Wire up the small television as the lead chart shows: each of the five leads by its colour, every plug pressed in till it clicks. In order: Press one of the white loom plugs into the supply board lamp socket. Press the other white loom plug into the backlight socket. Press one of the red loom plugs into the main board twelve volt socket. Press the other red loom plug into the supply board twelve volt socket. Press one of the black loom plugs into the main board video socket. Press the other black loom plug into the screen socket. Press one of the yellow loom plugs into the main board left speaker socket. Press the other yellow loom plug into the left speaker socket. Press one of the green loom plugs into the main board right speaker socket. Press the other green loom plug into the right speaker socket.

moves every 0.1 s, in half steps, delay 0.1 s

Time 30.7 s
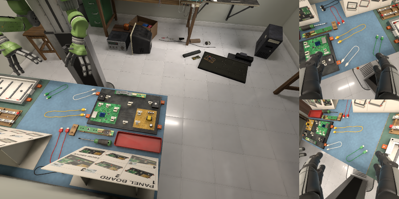C557 R321649409546582466411540477126t518426647i518574647m482574647r482426647e294626502 L395649406475587457413500550126t518574647i518426647m482426647r482574647e379636490

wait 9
R500500500502498501500
R505500498507492504500t500506500i500494500m500494500r500506500 L509504500501498498500
R511502497512484506500t500512500i500489500m500489500r500511500e488516449 L519508498502494496500
R515500497513476509500t500511500i500489500m500489500r500511500e486518436 L532514499505490496500
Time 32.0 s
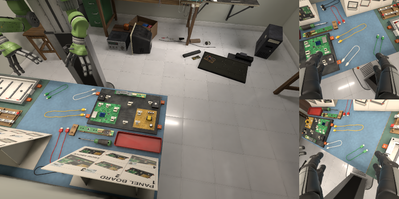C557 R321650410546584471412539474124t518430647i518570647m482570647r482430647e294627500 L396650406477587457413501549126t518574647i518426647m482426647r482574647e378636490

R521500495512468511500t500509499i500490499m500490499r500510499 L546520499505486494500
R531500496510458512500t500506500i500489500m500489500r500511500 L560524502509482491500
R537500499507452513500t500505500i500489500m500489500r500511500 L571528507510478489500
R539498502499452511500t500505500i500488500m500488500r500512500 L575528512511476488500
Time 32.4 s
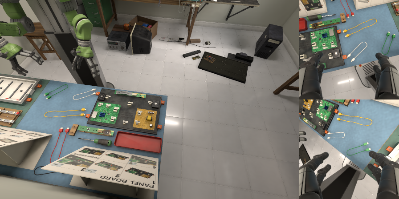C557 R327650409544589489418535455098t518442647i518556647m482556647r482444647e290628486 L407655406485590459408503539126t518574647i518426647m482426647r482574647e378637487

R539498507491452504500t500507500i500489498m500489498r500511498 L575528516511476488500
R538498509487454500500t500508500i500489493m500489493r500511493 L572526522512476490500
R537498508485454499500t500508500i500488487m500488487r500512487 L573522524512476490500
R537498508486454497500t500509497i500488486m500488486r500512486 L573520529513478489500
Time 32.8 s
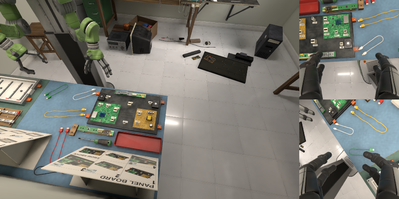C557 R335650411542591498437528427074t518451647i518541643m482541643r482459643e288628478 L423661410498594465403506523126t518574647i518426647m482426647r482574647e378638482

R535498507485454494500t500509494i500496493m500496493r500504493 L572520530514478489500e506500480
R534498509486454493500t500509491i500496496m500496496r500504496 L568520535514476491500
R534498509486452493500t500510487 L567518539514476491500
R534498509488452494500t500511494i500495498m500495498r500505498 L566516543514476491500
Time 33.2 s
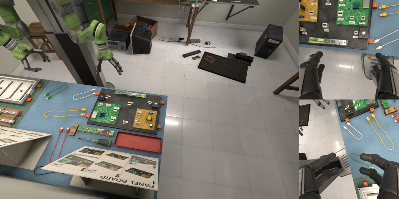C557 R343649412545589503467520408053t518463639i518532632m482532632r482468632e288629473 L438665417509596475401511507126t518574647i518426647m482426647r482574647e379638477

R532498508488452492500t500511500i500485493m500485493r500515493 L565514545515478492500
R531498509489452490500t500496503i500500499m500500499r500500499 L563512548515478492500
R532498508490452488500t500498496i500504501m500504501r500496501 L560510554515476492500
R530498507491452486500t500500495i500504502m500504502r500496502 L556508558516476495500
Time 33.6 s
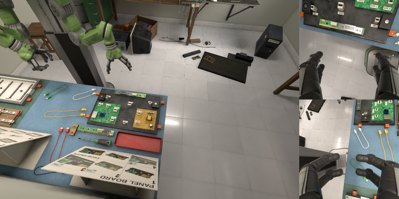C557 R349649414547588511498514401035t518472636i518522627m482522627r482478627e290630468 L450668425516598485401515494126t518574647i518426647m482426647r482574647e382639472

R528498508492454485500t500502495i500503501m500503501r500497501 L553506559516478495500
R520498506497464480500i500502501m500502501r500498501 L549504561516478495500
R512498504502474474500 L547504565515476497500
R506498501506478471500 L544502568515476497500
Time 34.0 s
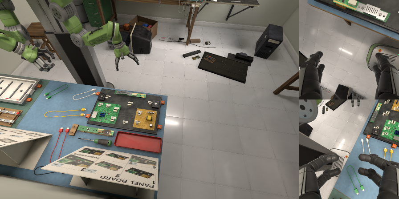C557 R355649416553582524533506406043t518470630i518529630m482529630r482471630e292630464 L464670440520598500404520478126t518574647i518426647m482426647r482574647e386640469

R506500501507478470500 L539498568515478497500
R507500499513476462500 L531498561514480498500
R508502497519474454500e506486480 L524496553513482497500e522510493
R505502496525480452500 L516496540510488498500e515508497
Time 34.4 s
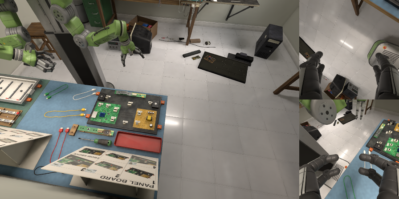C557 R357648416566564540550502414044t518470630i518530631m482530631r482470631e293631461 L472670453520597513409523465126t518574647i518426647m482426647r482574647e391640466

R499502497525488456500 L510496525507492499500
R496500498516494472500 L504498513
hold
hold
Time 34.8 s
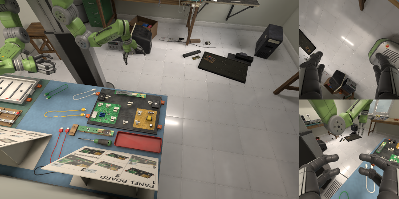C557 R358648415575539553558500418044t518470630i518530631m482530631r482470631e294630457 L474670458519596518411525462126t518574647i518426647m482426647r482574647e394641466

hold
hold
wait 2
R496500503 L496498503
hold
